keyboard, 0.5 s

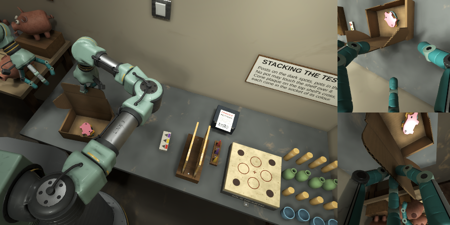R -312 764 612, -24 97 7, -92 -20 -34, 8, tips 0 -12 147, 10 6 147, -11 6 147. L -507 770 651, 50 82 -26, -86 43 -28, 90, tips 0 53 147, 46 -26 147, -46 -27 146. Base. Camera 1034, 5 84 55, 100 -6 0

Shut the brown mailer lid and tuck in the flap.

R> x8 thumb 0 8 -4 index -9 -5 -6 middle 10 -6 -6
